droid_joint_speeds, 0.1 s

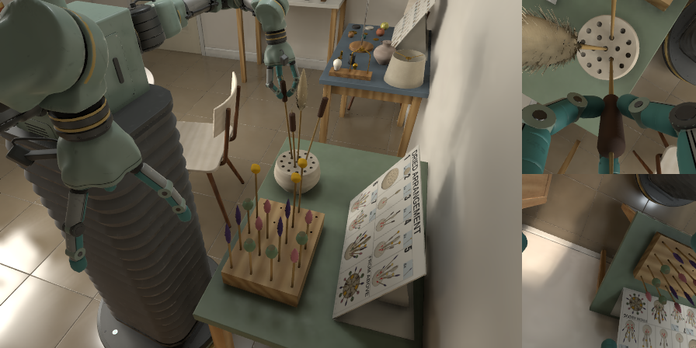R joints 118 53 -92 107 -115 131 99, 431 -281 498, 0 0 -100, 0 100 0, 142, tips 0 -82 147, 71 41 147, -71 41 147. L joints 102 90 -100 126 -118 92 -106, 367 413 328, 22 -13 -97, -42 -91 2, 13, tips 0 17 145, 11 -6 144, -12 -7 144. Torso joints 480. Base. Camera 761 -485 862, -36 66 -66, 89 45 -4

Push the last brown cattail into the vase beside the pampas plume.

[0.00, 0.00, 0.00, 0.00, 0.00, 0.00, 0.00, 0.00, 0.000, 0.000, 0.000, 0.000, 0.000, 0.000, 0.000, 0.000, 0.000, -0.22, -0.06, -0.12, -0.04, -0.07, -0.35, 0.17, 1.00, 0.000, 0.000, 0.000, 0.000, 0.000, 0.000, 0.000, 0.000, 0.000, 0.000, 0.000, 0.000, 0.00]
